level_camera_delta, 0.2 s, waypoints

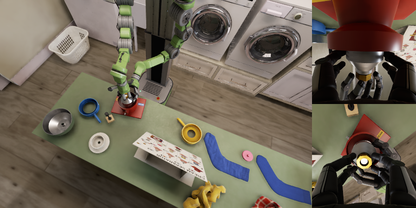R -178 897 492, 0 100 0, -41 0 91, 35, tips 19 -26 146, 18 26 146, -18 26 146, -18 -26 146. L -179 945 493, -36 27 -89, 93 0 -37, 78, tips 18 48 146, 18 -46 146, -18 -57 145, -18 57 145. Base. Camera 1080, 3 90 43, 100 -3 0

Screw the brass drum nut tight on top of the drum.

R500500500500497500498t500502500i500498500m500499500r500502500 L500502500500500499485t500462492i500554481m500500500r500500500 B500500500
